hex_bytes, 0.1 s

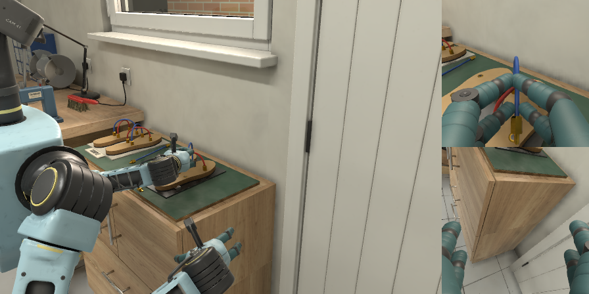R -33 529 692, -4 48 88, 89 -38 24, 112, tips 19 -66 131, 19 66 131, -19 66 131, -19 -66 131. L -122 482 1137, 18 19 96, 98 -1 -18, 0, tips 19 2 132, 19 -8 133, -19 -8 132, -19 12 132. Base. Camera 599, 0 37 93, 100 1 0

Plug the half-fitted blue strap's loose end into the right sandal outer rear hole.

8008008008008008000008008008008008008008008008008008008007EB7FA836807819802FFD80080080080080080080080A7F3800800800800800800
